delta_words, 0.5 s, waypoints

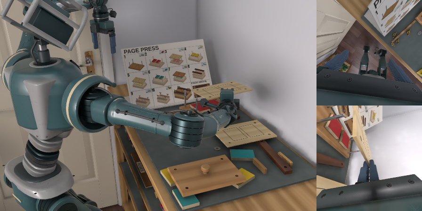R 253 546 1223, 22 6 97, -3 -100 7, 4. L -251 398 1444, 0 100 0, 73 0 -69, 110. Base. Camera 708, -2 43 90, 100 4 0

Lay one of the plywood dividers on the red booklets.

R left 32 down 6 away 89 tipaway 4 ccw 2 tipleft 2 close 4 L right 0 B500500500
